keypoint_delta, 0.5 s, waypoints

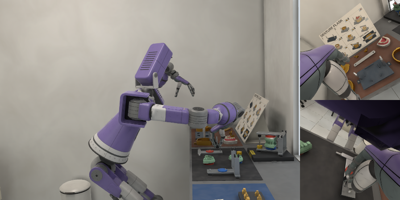R 349 501 1805, -1 100 0, -93 -1 36, 8, tips 15 35 124, 21 60 126, 3 56 125, -12 52 122. L 224 266 2285, 0 100 0, -99 0 11, 96, tips 15 12 123, 21 -106 124, 4 -106 125, -13 -107 122. Base. Camera 558, -1 12 99, 100 6 0

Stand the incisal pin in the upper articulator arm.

R512501518495499516509499484t501510497i499492497m501496498r500501500 L500500500
